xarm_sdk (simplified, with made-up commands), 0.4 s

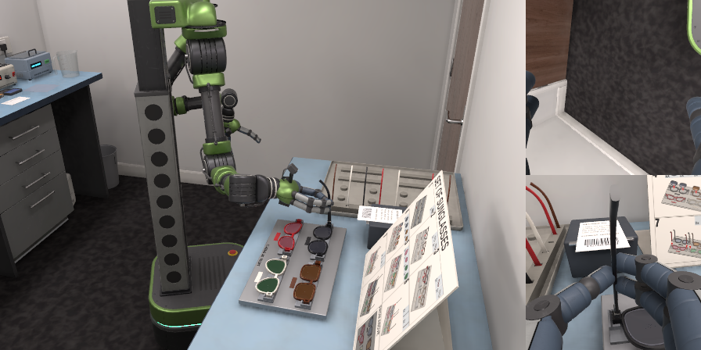R 367 -717 994, 86 -49 -17, -49 -87 6, 0, tips 0 -7 145, 12 8 146, -12 8 146. L 233 194 789, 51 -17 -84, -82 20 -54, 126, tips 0 75 145, 12 -74 147, -12 -74 147. Base. Camera 40 -1830 1652, 12 89 -44, 99 -14 -2
right.set_servo_cartesian([366.6, -717.0, 994.0, 158.9, -79.7, -8.4])
right.set_gripper_position(0)
right.move_thumb(0.0, -6.5, 144.7)
right.move_index(11.5, 8.3, 145.9)
right.move_middle(-11.5, 7.6, 146.4)
left.set_servo_cartesian([233.4, 193.6, 789.3, -147.5, -2.0, -104.8])
left.set_gripper_position(850)
left.move_thumb(0.0, 75.2, 145.4)
left.move_index(11.5, -74.1, 146.5)
left.move_middle(-11.5, -74.1, 146.5)
base.move(0.0, 0.0, 0.0)

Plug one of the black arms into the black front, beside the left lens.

right.set_servo_cartesian([366.7, -717.2, 978.1, 163.4, -78.9, -12.8])
right.move_thumb(0.0, 18.4, 128.7)
right.move_index(11.5, -11.9, 135.7)
right.move_middle(-11.5, -13.4, 135.4)
left.set_servo_cartesian([233.7, 193.0, 789.5, -147.6, -2.0, -104.8])
